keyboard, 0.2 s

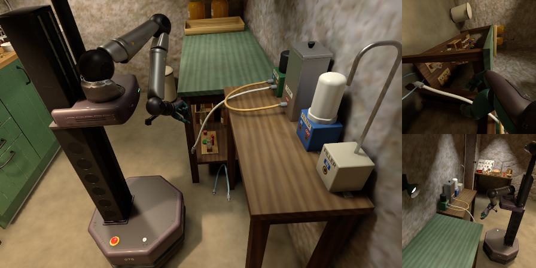R -115 672 970, 65 75 9, -11 -3 99, 41, tips 15 19 125, 23 74 126, 6 75 125, -10 40 66, -22 39 60. Base. Camera 1402, -4 62 78, 100 7 0

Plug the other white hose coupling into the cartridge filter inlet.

-
